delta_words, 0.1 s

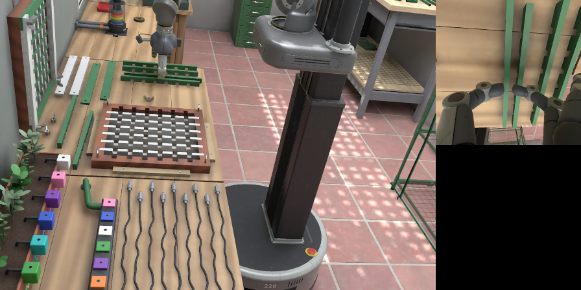R -118 777 1690, -1 100 8, -10 -8 99, 14, tips 0 -20 158, 30 125 157, 0 17 160, -30 125 157. Base. Camera 1600, 7 54 84, 99 -13 0

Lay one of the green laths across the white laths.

R near 1 tipaway 0 open 1t500499500i500501500m500500500r500500500 B500500500
